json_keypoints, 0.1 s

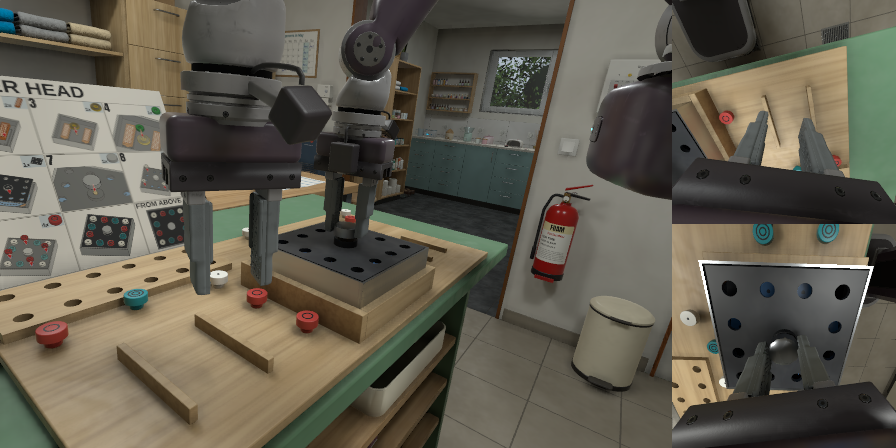R 408 105 110, 0 1 -100, -98 -22 -1, 34. L 357 345 127, 0 -1 -100, 40 92 -1, 39. Base. Camera 121 534 262, 56 -78 -28, -80 -60 9
{"right": {"points": [407.6, 104.7, 229.5, 434.7, 111.2, 109.7, 381.5, 99.5, 109.4]}, "left": {"points": [357.5, 346.0, 246.8, 369.3, 372.2, 126.5, 345.6, 317.7, 127.0]}, "base": [0.0, 0.0, 0.000]}

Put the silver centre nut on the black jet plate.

{"right": {"points": [407.2, 104.2, 227.6, 427.4, 99.8, 107.6, 387.0, 110.7, 107.7]}, "left": {"points": [357.8, 346.6, 246.5, 369.6, 372.6, 126.3, 345.9, 318.2, 126.8]}}
